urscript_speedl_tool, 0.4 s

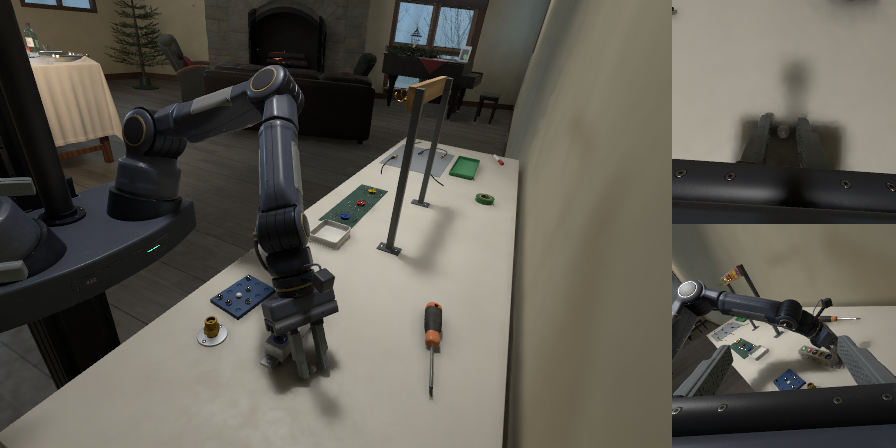R -326 214 324, 87 7 48, 43 36 -83, 110. L 7 475 380, 29 84 -45, -84 0 -55, 26. Camera 493, 5 49 87, 100 -9 0

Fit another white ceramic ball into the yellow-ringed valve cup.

speedl(in_tool([0.000, 0.000, 0.000, 0.00, 0.00, 0.00]), a=5) # right
rq_move(0) # right
speedl(in_tool([-0.002, -0.001, 0.002, 0.00, 0.00, 0.00]), a=5) # left
rq_move(234) # left
